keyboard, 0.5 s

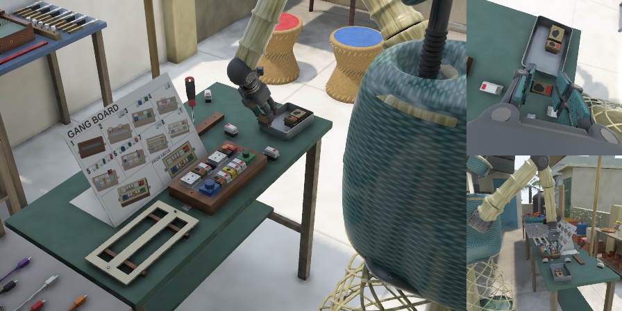R 90 981 1598, 34 85 41, 77 -1 -63, 40. Base. Camera 1905, -1 59 81, 100 2 0

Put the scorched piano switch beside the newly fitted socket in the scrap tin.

> d67 f18 w67 e1 x10
